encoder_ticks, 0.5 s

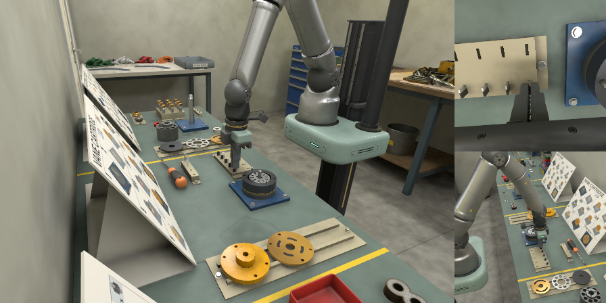R joints -9 31 6 124 -7 25 21, 442 97 39, 0 0 -100, 2 100 0, 2. Torso joints 516. Base. Camera 816 794 447, -40 -81 -42, -90 44 2
1951,2401,2114,3461,1969,2333,2284,2,516,0,0,2048

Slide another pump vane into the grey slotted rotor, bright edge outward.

1961,2312,2195,3453,1946,2436,2143,0,516,0,0,2048
